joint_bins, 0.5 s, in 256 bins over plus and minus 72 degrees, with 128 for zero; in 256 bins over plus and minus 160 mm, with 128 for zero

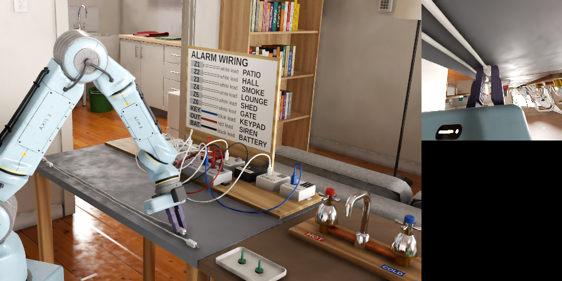R joints 58 26 16 124 -76 49 115, 298 -373 795, -25 -44 -86, 87 -49 0, 11. Torso joints 356. Base. Camera -759 -726 1344, 93 25 -28, 27 -96 4

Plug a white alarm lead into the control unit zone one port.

131 121 132 127 136 128 110 0 128 128 128 128
